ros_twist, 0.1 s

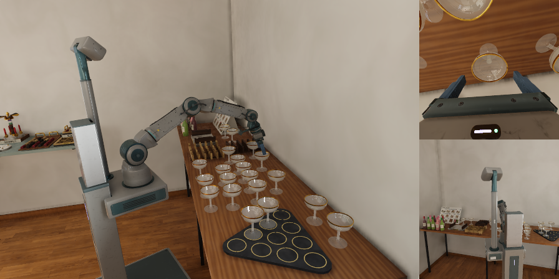R 784 -135 135, 26 -13 -96, 48 88 1, 110. Base. Camera -259 -1317 729, 48 82 -31, 85 -52 -6

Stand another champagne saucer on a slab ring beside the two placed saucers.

twist: {linear: {x: 0.009, y: -0.004, z: -0.070}, angular: {x: 0.00, y: 0.00, z: 0.00}}
gripper: {position: 0.110}
cmd_vel: {linear: {x: 0.000, y: 0.000}, angular: {z: 0.00}}
